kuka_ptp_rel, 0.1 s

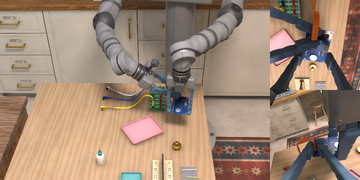R joints 57 13 -51 59 -103 82 -88, 636 65 130, -5 85 -52, 100 1 -8, 4. L joints 76 4 -67 39 101 -112 69, 695 81 106, 0 0 -100, 1 100 0, 59. Camera 1806 173 1091, -76 -18 -63, -21 98 -3

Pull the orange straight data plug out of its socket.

R: PTP_REL {A1 0.07, A2 0.06, A3 -0.13, A4 0.12, A5 -0.03, A6 -0.01, A7 0.53}
R: GRIP(0.0)
L: PTP_REL {A1 0.01, A2 -0.02, A3 0.00, A4 -0.05, A5 -0.01, A6 0.01, A7 -0.03}
L: GRIP(50.0)
